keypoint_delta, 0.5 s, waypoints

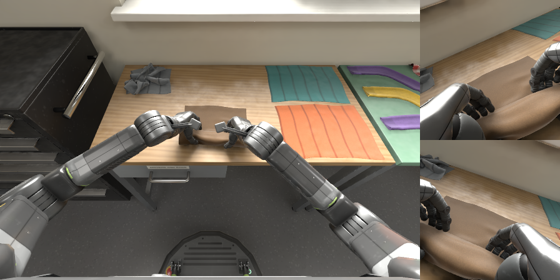R 61 538 374, -33 94 11, 13 -7 99, 45, tips 15 17 125, 21 77 126, 4 77 125, -13 77 122, -28 79 109. L -47 537 390, 35 94 3, -12 7 -99, 45, tips 15 -17 125, 21 -76 126, 4 -77 125, -13 -77 122, -28 -79 109. Base. Head 0 52. Camera 1339, 0 83 56, 100 0 0

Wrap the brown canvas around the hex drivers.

R500500499502498522497501478t502517496i500491498m500496499r500495500l500495500 L500501500502498520497501479t501484497i500509498m500505499r501507500l500506500 B500500500 E499500
